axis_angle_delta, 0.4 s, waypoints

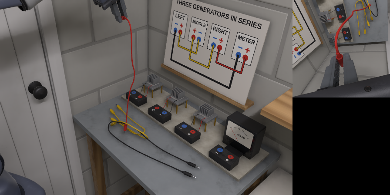R 498 -226 473, 43 -5 -90, -78 48 -40, 11. Camera -298 -570 760, 79 26 -56, 32 -95 0

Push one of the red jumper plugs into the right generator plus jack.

position: -0.1 0.0 2.8; rotation: -0.58 -0.81 -0.01 3.7; gripper: 0.0
